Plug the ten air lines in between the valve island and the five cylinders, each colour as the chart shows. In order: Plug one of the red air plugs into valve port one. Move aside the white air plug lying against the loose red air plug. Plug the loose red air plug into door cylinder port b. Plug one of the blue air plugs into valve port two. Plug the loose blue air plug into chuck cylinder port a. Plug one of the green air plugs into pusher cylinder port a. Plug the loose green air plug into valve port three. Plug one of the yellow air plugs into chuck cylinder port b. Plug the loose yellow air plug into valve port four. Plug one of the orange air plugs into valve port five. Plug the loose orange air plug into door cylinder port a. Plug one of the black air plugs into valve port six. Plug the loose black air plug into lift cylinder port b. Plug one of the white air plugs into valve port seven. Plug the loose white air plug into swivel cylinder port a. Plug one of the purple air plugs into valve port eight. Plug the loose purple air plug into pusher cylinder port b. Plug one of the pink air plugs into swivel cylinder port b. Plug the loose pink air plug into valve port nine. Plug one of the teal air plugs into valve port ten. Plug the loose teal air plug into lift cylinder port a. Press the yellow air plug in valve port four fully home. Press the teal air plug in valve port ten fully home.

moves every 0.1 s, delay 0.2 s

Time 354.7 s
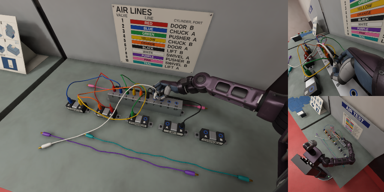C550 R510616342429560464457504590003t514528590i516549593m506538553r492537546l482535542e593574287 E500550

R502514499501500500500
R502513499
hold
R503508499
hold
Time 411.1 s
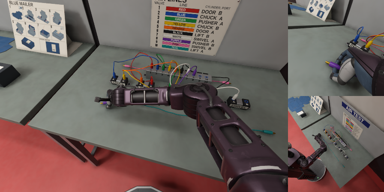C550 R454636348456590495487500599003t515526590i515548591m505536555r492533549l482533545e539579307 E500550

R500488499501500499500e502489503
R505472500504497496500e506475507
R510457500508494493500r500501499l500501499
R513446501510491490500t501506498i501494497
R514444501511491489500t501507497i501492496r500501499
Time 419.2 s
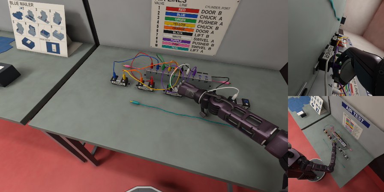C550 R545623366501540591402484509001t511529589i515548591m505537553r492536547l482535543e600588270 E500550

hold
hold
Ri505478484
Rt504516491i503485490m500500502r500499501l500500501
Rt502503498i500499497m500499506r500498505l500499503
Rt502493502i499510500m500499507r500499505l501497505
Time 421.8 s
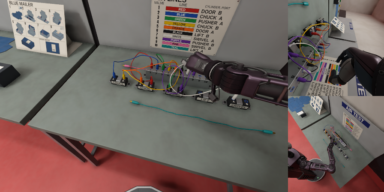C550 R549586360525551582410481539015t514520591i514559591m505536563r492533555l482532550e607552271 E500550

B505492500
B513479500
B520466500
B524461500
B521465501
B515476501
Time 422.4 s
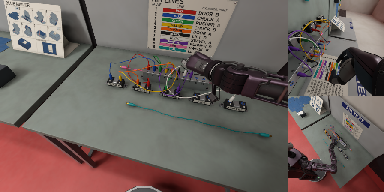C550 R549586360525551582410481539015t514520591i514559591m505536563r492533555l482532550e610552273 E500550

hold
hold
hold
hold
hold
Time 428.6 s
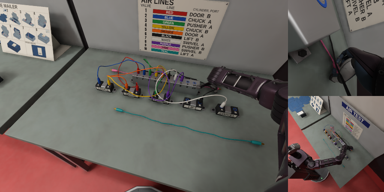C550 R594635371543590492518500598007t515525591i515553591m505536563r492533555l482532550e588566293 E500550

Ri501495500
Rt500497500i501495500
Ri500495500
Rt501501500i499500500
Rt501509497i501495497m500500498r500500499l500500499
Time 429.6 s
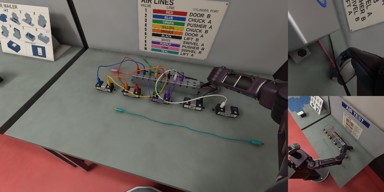C550 R594635371543590492518500598003t514526590i516546591m505536559r492533553l483533548e588566293 E500550

Rt502512495i502488493m500500497r500500498l500500498
Rt501511495r500500498l500500498
Rt501508496i502491495m500500497r500500498
Rr500500498l500501498
R499495500t501509496i502490495m500501498r500501498
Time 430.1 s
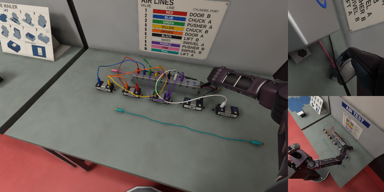C550 R594635371543590492518500598003t515526590i516546592m506536555r492533550l482533545e588566293 E500550

R500490500t501511495i501488493
R505479500t501510496i502489494m500501499l500501499
R511472499t501509497i502490495m500501499r499501499e509483494
R522471497t501509496
R532477496
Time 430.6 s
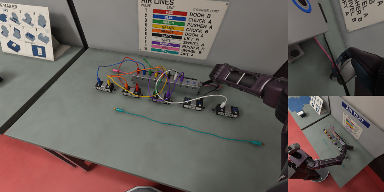C550 R596629372544590492518500598004t515526591i515546592m506538553r492535548l482535543e590563291 E500550

R541484494r500501500
R546491493
R549494491
R549495491t501511495i502488493
R548495491t501513494i503487492
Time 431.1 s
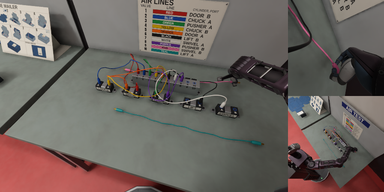C550 R616622369543590492518500598004t515526591i515546593m506538552r492536547l482535543e596560285 E500550

R547495491t502514493i503485490
R541496492t502516492i503484489
R532496494t502518491i504483488
R518497496t502519490i504482487
R506498498
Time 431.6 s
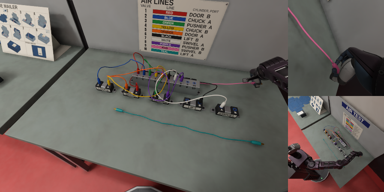C550 R636620366543590492518500598004t514526591i515546592m506538552r492536547l482535543e598562283 E500550

Rt503517491i504484488
Rt502512495i502488493r500501499
Rt502509496i502490494
hold
hold
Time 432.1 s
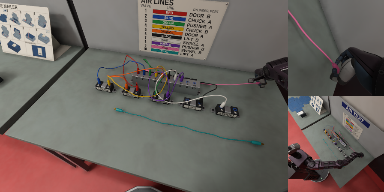C550 R640620365543590492518500598004t514526591i516546593m506538552r492536547l482535543e597563284 E500550

hold
hold
B500499500
B498493500
B495483500
B492473499
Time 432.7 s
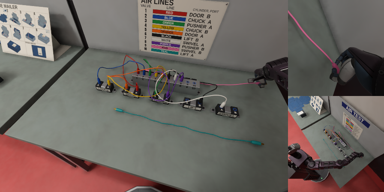C550 R640620365543590492518500598004t515526591i515546593m506538552r492536547l482535543e597563284 E500550

B490463499
B488455499
B486449499
B485446499
B485444499
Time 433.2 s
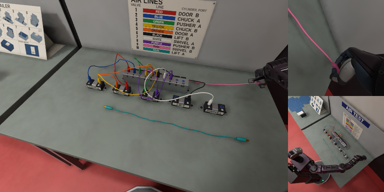C550 R640620365543590492518500598004t515526591i515546593m506538552r492536547l482535543e601563283 E500550

B485446498
B486448498
B488454499
B489460499
B491470499
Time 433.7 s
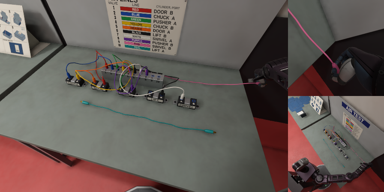C550 R639620365543590492518500598004t515526591i515546593m506538552r492536547l482535543e599563284 E500550

B494479500
B498491500
hold
hold
hold
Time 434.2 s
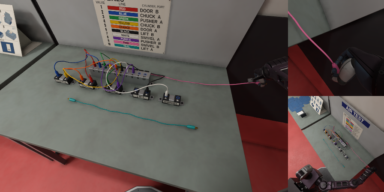C550 R639620366543590492518500598004t515526591i515546593m506538552r492536547l482535543e596562284 E500550

hold
hold
hold
hold
R507495492499502498500
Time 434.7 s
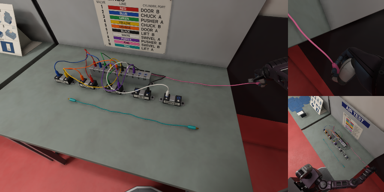C550 R640620365543590492518500598004t515526591i515546593m506538552r492536547l482535543e597563284 E500550

R517492485498505495500
R527488477498508493500
R532485472497509491500
R535483470497510490500
R535484470496510490500
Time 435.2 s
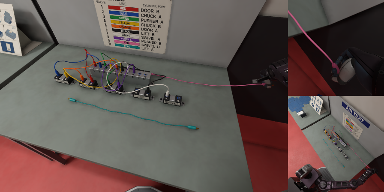C550 R646618361547587488523501597004t515526591i515546593m506538552r492536547l482535543e600561281 E500550

R536484470496510490500
R536484470497510490500
R536484471497510490500
R534485472497510491500
R527488478497508492500
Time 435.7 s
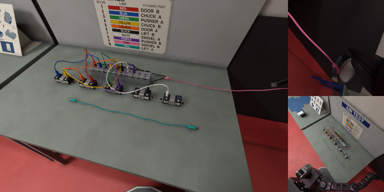C550 R666609344559576473541501591004t515526591i515546593m506538552r492536547l482535543e605559275 E500550

R518491484498506494500t502511495i502489493
R508495491i502490494
Rt502509496
hold
hold
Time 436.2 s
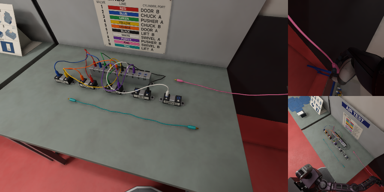C550 R677605336562570464550500587004t515526591i516546593m506538552r492536547l482535543e605559274 E500550

hold
hold
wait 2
R489489501502500504500
R478478502504500508500
R467466503506500512500
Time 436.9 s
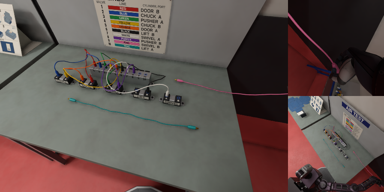C550 R676605336562570464550500587004t515526591i516546593m506538552r492536547l482535543e605558274 E500550

R460462504508499515500t501511495i502489493e510479481
R453463506509499518500t501513494i502487492e508481482
R448471507509499519500t501515493i503486491e506487486
R445481508509500519500t502516491i504484489e504493488
R443489508509500519500t502518490i504483487
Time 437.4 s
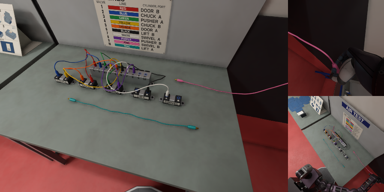C550 R658590339544586475549500587004t515526591i516546593m506538552r492536547l482535543e610549264 E500550

R441494508510499520500t502519490
R441497508510499520500
R441499508509499520500
R441500508509499519500
R440500509509499519500
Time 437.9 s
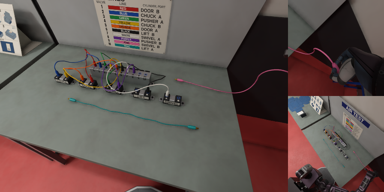C550 R630586344515598490548501588004t515526591i515546592m506538552r492536547l482535543e612549260 E500550

R440499509509500519500
R440500508509499520500e500499499
R440500508510499520500
R441500508510499519500
R441501509509499519500
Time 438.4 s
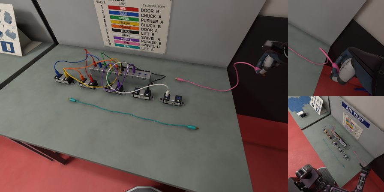C550 R603586348487599504546502589004t515526591i515546592m506538552r492536547l482535543e612550260 E500550

R441501509509499519500
R441501509509499519500
R441501508510499519500
R442503508510499519500
R447508507510499519500e495508511
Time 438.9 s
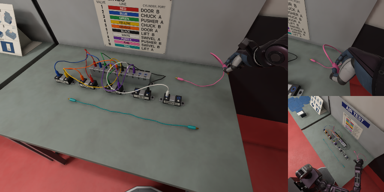C550 R570586354454587520544502590004t515526591i515546592m506538552r492536547l482535543e610552264 E500550

R452516507510499519500
R462527505510499519500
R472537503509499519500
R483544501509499518500
R489547500508499516500
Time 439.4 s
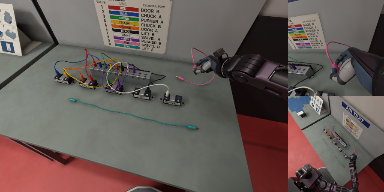C550 R548591358432566531543501590004t515526591i515546592m506538552r492536547l482535543e608557269 E500550

R493547498507499514500
R493544495506500513500
R492531487504500509500
R491516480503501504500
R491505480t503516491i504484489
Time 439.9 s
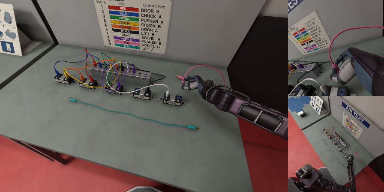C550 R541614357416540537541501591004t515526591i515546592m506538552r492536547l482535543e604584264 E500550

R493501486t502511495i503488493
R495499494t501509496i502491495
R498500498
hold
Ri501490494
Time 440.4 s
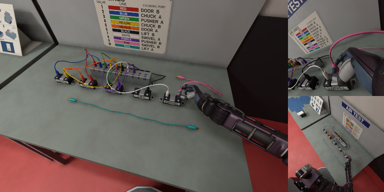C550 R539617351416537539542500591004t515526591i516546593m506538552r492536547l482535543e604588260 E500550

hold
hold
hold
hold
hold
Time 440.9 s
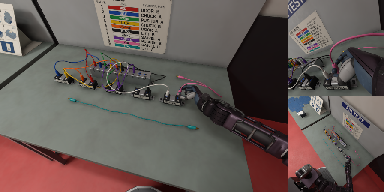C550 R539617351416537539542500591004t514526591i515546593m506538552r492536547l482535543e604588260 E500550

R499500500
hold
hold
hold
R500502500500500498500
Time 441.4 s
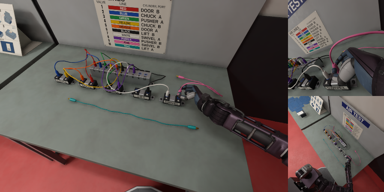C550 R539617351416537539542500591004t514526591i515546593m506538552r492536547l482535543e604588260 E500550

R502504500500500496500
R502505500
R501505500500500498500
R499506500e500500501
R499507500
R499506500
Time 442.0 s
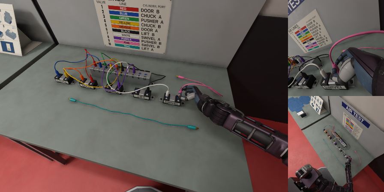C550 R540619351417541539541498591004t514526591i515546593m506538552r492536547l482535543e604588260 E500550

R499505499
R499504499t501510496
Rt501512495i502488493
Rt502514494i503486491
R499502500t502515493i503485490
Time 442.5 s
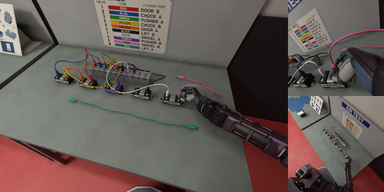C550 R540621351417541539541498591004t515526591i516546593m506538552r492536547l482535543e604589260 E500550

Rt502517491i503483488
R499502500502500499500t502522487i505479483
R499503498505500497500t502523486i505479482
R499505498507500496500t502524486i505478482
R500508498506500497500
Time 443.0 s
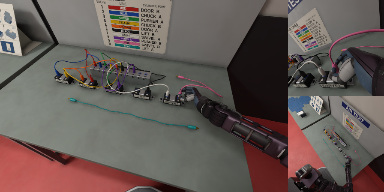C550 R540621351417541539541496591004t516526590i516546592m506538552r492536547l482535543e603590259 E500550

R500510499504500498500
R501513500
R500514500501500499500
R500513500501500499500
R500510500
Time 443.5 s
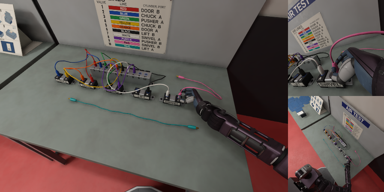C550 R540623352419540542541487590003t517527590i516546593m506538552r492536547l482535543e601596257 E500550

hold
hold
hold
R500505500498501500500
R499502500496501501500
R499499500495500502500
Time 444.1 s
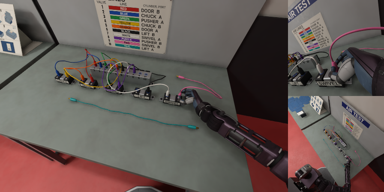C550 R540624352419540543540485590003t519527590i516546593m506538552r492536547l482535543e600597257 E500550

R499497500495500502500
R499497500
Rt501521487i505479483
Rt501518489i504481486
Rt501520488i505480484
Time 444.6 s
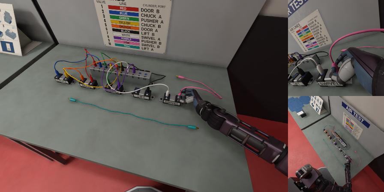C550 R540623351418541541541492591003t517527591i516546593m506538552r492536547l482535543e602593258 E500550

Rt502522486i506478482
Rt501512494i503487492
Rt501500500i500499500
Rt500498500i500502500
Rt500496500i500504500
Rt499492499i499512498m500499502r500499501l500500501
Rt498489501i499513498m500499505r500497503l500498504
Rt498497500i499508499r500499504l500499503
Rt498502500i499501500m500500505r500499503l501498503
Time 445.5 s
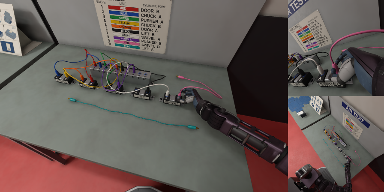C550 R540623351418541541541492591014t516519591i515555593m506537554r492536547l482535543e602593258 E500550

R502498498t499504499i500499500m500500505r500500505l501499504
R507494496m500500504
R513486493499500499500m500500503r500500504
R516477492499500498500l500500501
R514465496498499495500
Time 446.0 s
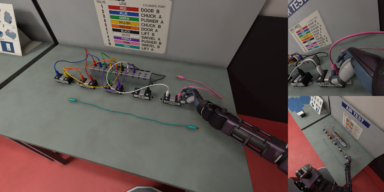C550 R542622350418541541541492591016t514519591i514559592m506537561r492534554l482532549e604590257 E500550

R507453502496499491500
R503445506494499488500e512447512
R501444506493499488500
R500448505494498489500
R500456504495498490500
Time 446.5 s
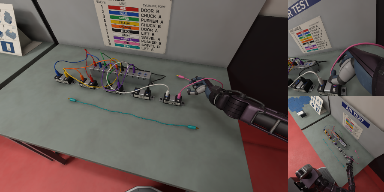C550 R547602350424554537539492592016t514520590i514559592m506537562r492534555l482532550e611568260 E500550

R499469503497498493500
R498484501
hold
hold
R499500499500500500500
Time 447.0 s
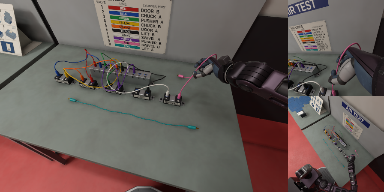C550 R547587352430564532536494593016t514520590i514559592m506537562r492534555l482532550e611561263 E500550

hold
hold
hold
R499499500
hold
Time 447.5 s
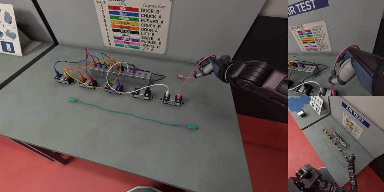C550 R547587351430564532536494593016t514520590i514559592m506537562r492534555l482532550e611561262 E500550

R500500499499500499500
R506503495498501497500
R514506491496502494500
R521509487495503491500
R524510485494503490500
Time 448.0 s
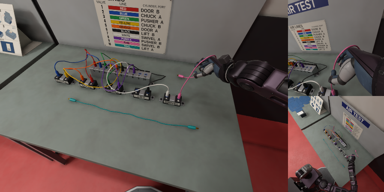C550 R548587351431566531536494593016t514520590i514559592m506537562r492534555l482532550e611561262 E500550

R525511482493503489500
R524512480493504489500
R523512478493504489500i500499500
R521511476494503490500
R520510475494503490500
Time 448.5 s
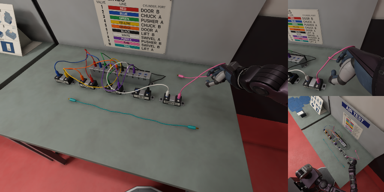C550 R562593342446580527542498591016t514520590i514559592m506537562r492534555l482532550e614558252 E500550

R518510477494503491500
R514508482495502493500
R509505489496501495500
R504502495
hold
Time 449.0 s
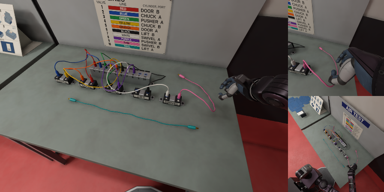C550 R571598332460589521546500589016t514520590i514558592m506537562r492534555l482532550e616556244 E500550

hold
hold
hold
hold
hold
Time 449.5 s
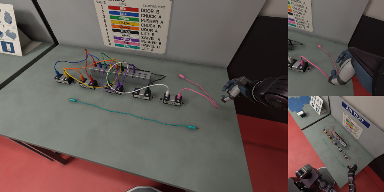C550 R572599331461590520546500589015t514520590i514558592m506537562r492534555l482532550e616556244 E500550

hold
hold
hold
R497490509500502500500
R494480520500504500500
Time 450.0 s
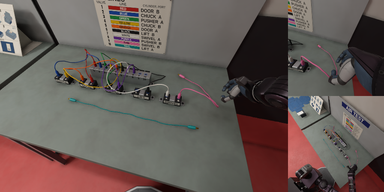C550 R572599331461590520546500589015t514520590i514558592m506537562r492534555l482532550e616556244 E500550

R490472534500506499500
R488472544500506499500e488500547
R486479552501505500500e483499551
R486487556501503500500e479500551
R486494557500502500500e475501550
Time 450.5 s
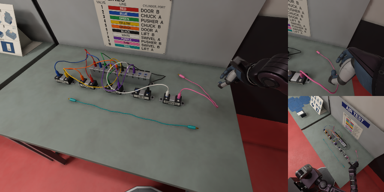C550 R569589345463590522552500585016t514520590i514558592m506537562r492534555l482532550e611557262 E500550

R486498558500502499500e471500549
R485501558501502499500
R485504557502502499500
R487514551501503500500
R489525543501503500500
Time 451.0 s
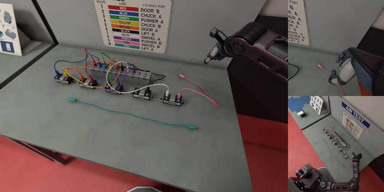C550 R563586371463590523555501584016t514520590i514558592m506537562r492534555l482532550e600556282 E500550

R493537530501504499500
R496544518
R498548509501503499500
R499550505501503500500e489521505
R498549504501504500500
